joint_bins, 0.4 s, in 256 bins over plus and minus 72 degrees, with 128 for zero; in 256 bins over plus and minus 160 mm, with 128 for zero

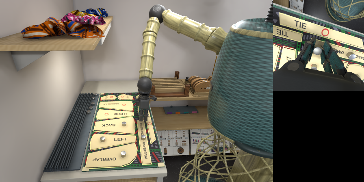R joints 112 26 37 126 -100 -44 78, 534 -97 839, 1 0 -100, -31 95 -1, 26. Torso joints 719. Base. Camera 374 756 1490, 21 -86 -47, -97 -24 1

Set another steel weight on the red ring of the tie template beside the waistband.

126 129 126 137 115 126 142 40 128 128 128 128
